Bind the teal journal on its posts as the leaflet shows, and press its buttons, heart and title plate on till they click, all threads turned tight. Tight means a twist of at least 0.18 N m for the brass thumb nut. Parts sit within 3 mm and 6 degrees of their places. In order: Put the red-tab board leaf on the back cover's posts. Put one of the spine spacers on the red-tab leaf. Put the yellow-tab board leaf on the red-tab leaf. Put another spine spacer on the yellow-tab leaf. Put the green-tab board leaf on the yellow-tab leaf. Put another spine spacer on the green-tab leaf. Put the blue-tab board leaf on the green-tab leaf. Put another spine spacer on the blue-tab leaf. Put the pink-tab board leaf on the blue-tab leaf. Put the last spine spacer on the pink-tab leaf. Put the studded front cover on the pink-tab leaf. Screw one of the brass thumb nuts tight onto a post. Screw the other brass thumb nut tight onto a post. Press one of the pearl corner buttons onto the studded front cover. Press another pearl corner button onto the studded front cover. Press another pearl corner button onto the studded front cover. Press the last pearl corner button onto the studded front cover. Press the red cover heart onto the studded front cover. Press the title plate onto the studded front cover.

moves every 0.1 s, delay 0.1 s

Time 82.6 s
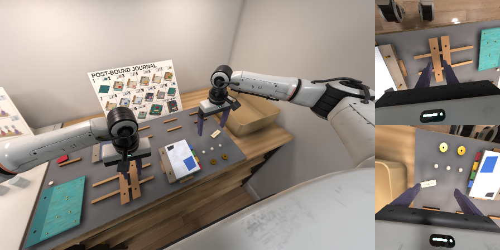C547 R529617351500600500409500459113e595548316 L448623299481598491411479460035e398554263

L500512500
L500510500
L500506500
L501502500500500499500
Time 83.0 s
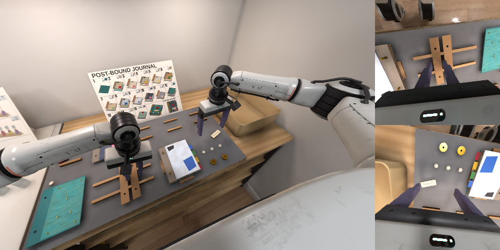C547 R529617351500600500409500459113e595548316 L448627299481598491411479460035e399556262

L503499501502500495500
L504498502504500491500
L503499501506500488500
L502499501506500487500
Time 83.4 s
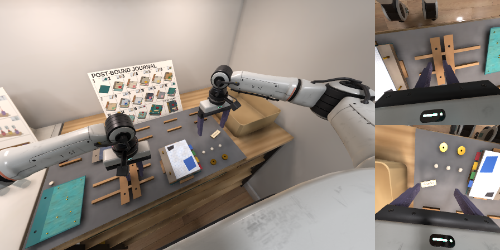C547 R529617351500600500409500459113e595548316 L449627299490599496409489459035e393557257

L501499500503500492500
hold
L501500500
L500500500500500500481
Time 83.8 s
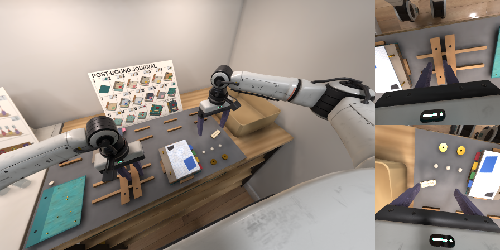C547 R529617351500600500409500459113e595548316 L450627299500600500409500459035e390558253

hold
hold
hold
hold
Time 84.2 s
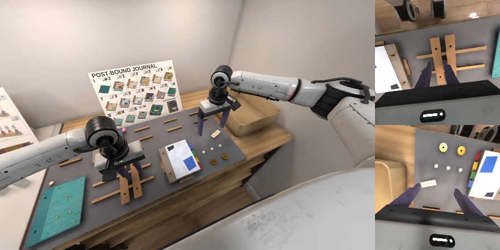C547 R529617351500600500409500459113e595548316 L450627299500600500409500459028e390558253

L500500500
hold
hold
L501488501
L504477502
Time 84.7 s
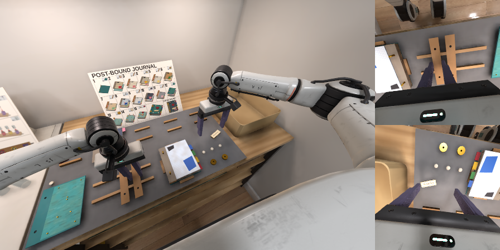C547 R529617351500600500409500459113e595548316 L450625299500600500409500459027e390557254

L517476507
L530480512
L538488517
L542496519
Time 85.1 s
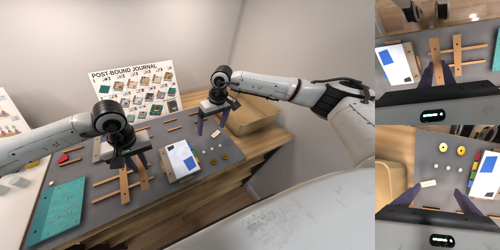C547 R529617351500600500409500459113e595548316 L461616304500600499409500459027e399554263

L540500518
L535502515
L526505511
L517506508
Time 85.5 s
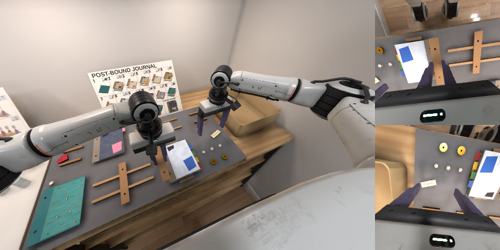C547 R529617351500600500409500459113e595548316 L476617311500600499409499459027e412554272

L508505504
hold
hold
hold
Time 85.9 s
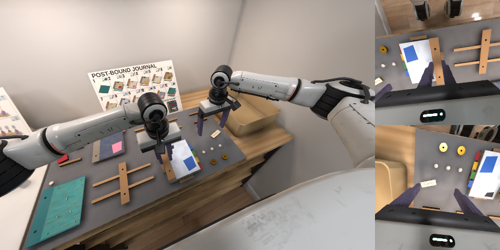C547 R529617351500600500409500459113e595548316 L479618312500600500409500459027e414554273

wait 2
L500501500
L500506500
L500510500
L500512500
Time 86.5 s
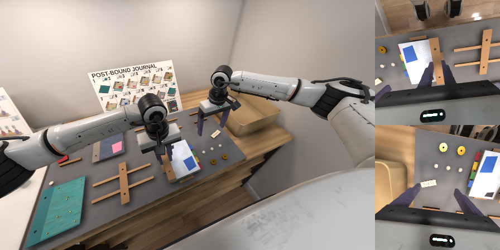C547 R529617351500600500409500459113e595548316 L479621312500600500409500459027e414555273

L500511500
L500507500
hold
L500500500
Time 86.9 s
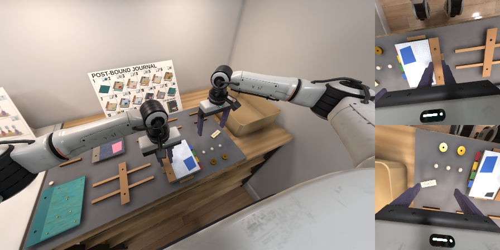C547 R529617351500600500409500459113e595548316 L479624312500600500409500459027e415557272

hold
hold
hold
hold
L500500500500500500510
L500500500500500500507
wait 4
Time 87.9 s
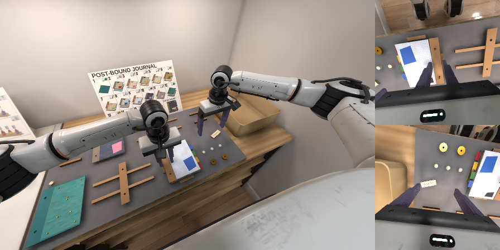C547 R529617351500600500409500459113e595548316 L479624312500600500409500459034e415557272

L499494500
L497482501
L488480505500500500540
L473488511500500500540
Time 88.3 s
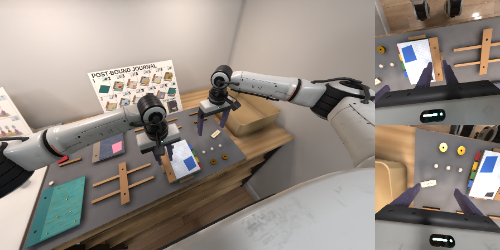C547 R529617351500600500409500459113e595548316 L476618313500600500409500459034e413554272

L460495516500500500540
L453499518500500500540
L451500519500500500540
L450500520500500500540
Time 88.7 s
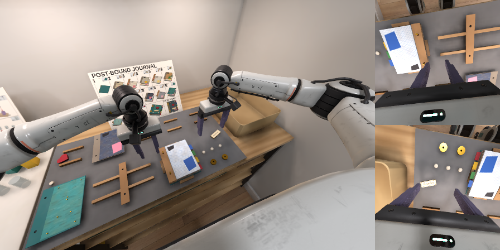C547 R529617351500600500409500459113e595548316 L459617319500600500409500459061e405552269

L450500520500500500540
L450501520500500501539
L450501520
L449500520
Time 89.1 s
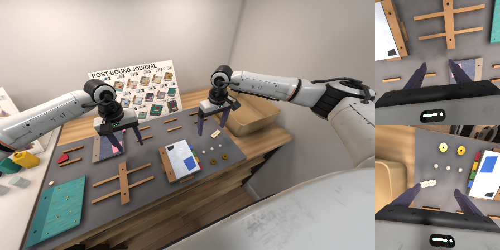C547 R529617351500600500409500459113e595548316 L434617329500600499409500459074e398550264

L450500520
L451500519
L458500517
L469500513
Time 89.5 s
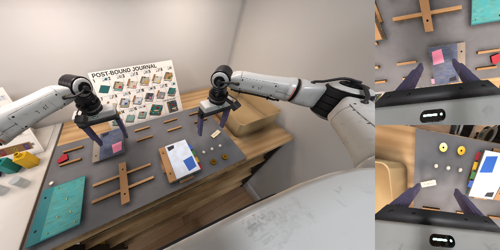C547 R529617351500600500409500459113e595548316 L413617337500600499409500459113e398548264

L481500508
hold
hold
L500500500
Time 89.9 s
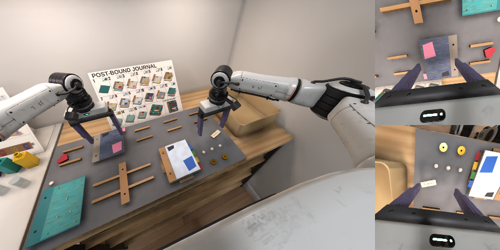C547 R529617351500600500409500459113e595548316 L408617339500600500409500459113e399547265

hold
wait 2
L501510500
L502519500
L502522500500500499500
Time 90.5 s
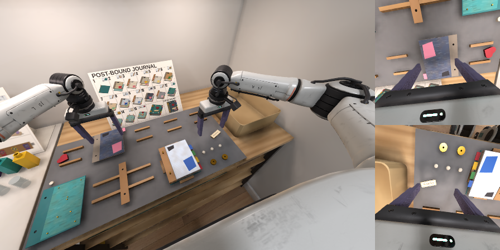C547 R529617351500600500409500459113e595548316 L408619339500600500409500459113e399548265

L500518501
L500510500
hold
hold
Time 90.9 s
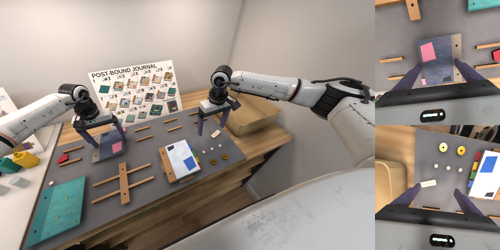C547 R529617351500600500409500459113e595548316 L408626339501600500409500459113e400552265

L500500500500500500479
hold
hold
hold
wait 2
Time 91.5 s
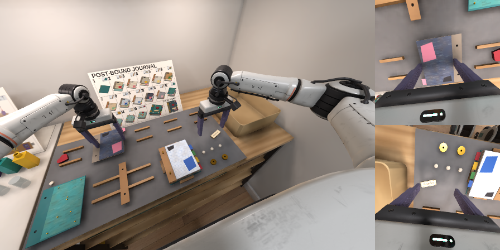C547 R529617351500600500409500459113e595548316 L408626339501600500409500459102e400552265

hold
hold
L501488500
L505477499
L518475495
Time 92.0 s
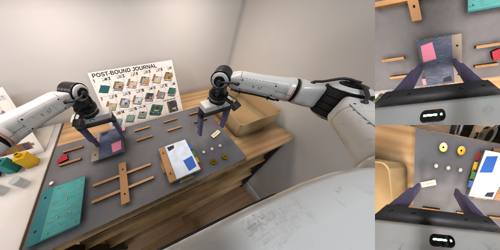C547 R529617351500600500409500459113e595548316 L409621339500600500409500459102e399549265

L533480491
L543488490
L547495489
L548499487
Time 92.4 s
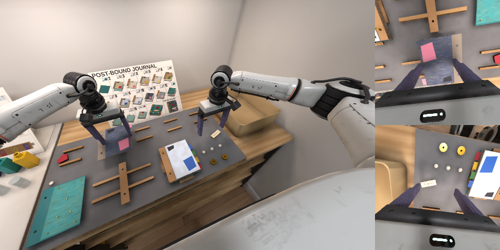C547 R529617351500600500409500459113e595548316 L427615335500600500409500459102e399548265

L548500487
L548501488
L548501489e516507510
L548500489
